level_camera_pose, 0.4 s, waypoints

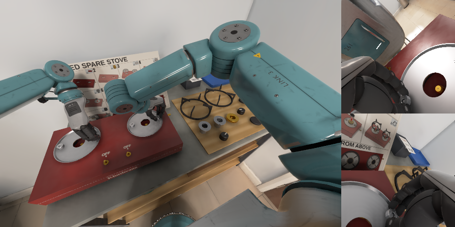R -57 360 335, 10 99 6, 59 -11 80, 11, tips 13 33 124, 23 59 125, 6 59 125. L -288 360 239, 11 99 1, -53 5 84, 10, tips 15 -32 124, 24 -58 126, 6 -57 125. Base. Head -23 46. Camera 1275, 0 72 70, 100 0 0
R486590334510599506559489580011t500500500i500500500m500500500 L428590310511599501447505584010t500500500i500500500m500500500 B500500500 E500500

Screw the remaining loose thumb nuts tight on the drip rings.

R486589334510599506543490590011t500499500i500501500m500501500 L428589310510599502431506572010t500501500i500499500m500499500 E501500
